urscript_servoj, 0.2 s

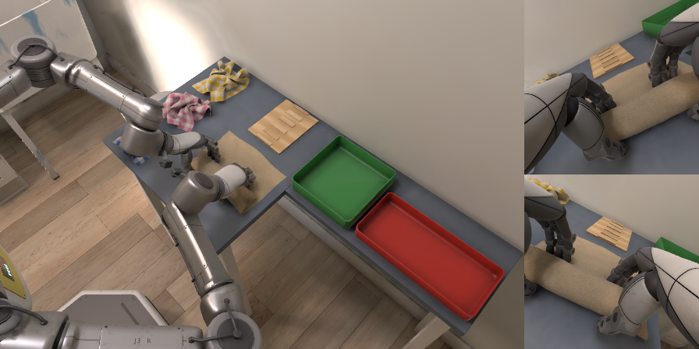R joints 50 50 -66 118 25 -69 87, 642 -118 21, 7 21 -98, 100 -1 7, 59, tips 12 13 134, 25 88 135, 7 89 135, -12 89 131. L joints 78 38 -81 99 -139 64 -85, 641 -8 21, 8 -20 -98, -100 -2 -8, 59, tips 12 -13 134, 25 -88 136, 6 -89 135, -11 -89 131. Torso joints 629. Base. Camera 336 -660 968, 35 44 -83, 72 -69 -7
servoj([0.8656, 0.8724, -1.1589, 2.0583, 0.4300, -1.1979, 1.5264]) # right
rq_move(110) # right
set_thumb([0.012, 0.013, 0.134]) # right
set_index([0.025, 0.088, 0.135]) # right
set_middle([0.007, 0.089, 0.135]) # right
set_ring([-0.012, 0.089, 0.131]) # right
servoj([1.3656, 0.6671, -1.4155, 1.7231, -2.4229, 1.1221, -1.4885]) # left
rq_move(110) # left
set_thumb([0.012, -0.013, 0.134]) # left
set_index([0.025, -0.088, 0.136]) # left
set_middle([0.006, -0.089, 0.135]) # left
set_ring([-0.011, -0.089, 0.131]) # left
set_torso([0.629])
set_base([0.000, 0.000, 0.0000])

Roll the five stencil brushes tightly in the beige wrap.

servoj([0.8623, 0.8731, -1.1590, 2.0668, 0.4266, -1.2036, 1.5298]) # right
rq_move(111) # right
set_thumb([0.013, 0.014, 0.134]) # right
set_middle([0.007, 0.088, 0.135]) # right
servoj([1.3653, 0.6686, -1.4158, 1.7304, -2.4239, 1.1269, -1.4843]) # left
set_thumb([0.013, -0.014, 0.134]) # left
set_middle([0.006, -0.088, 0.135]) # left
set_ring([-0.011, -0.088, 0.131]) # left
set_base([0.000, 0.000, 0.0001])
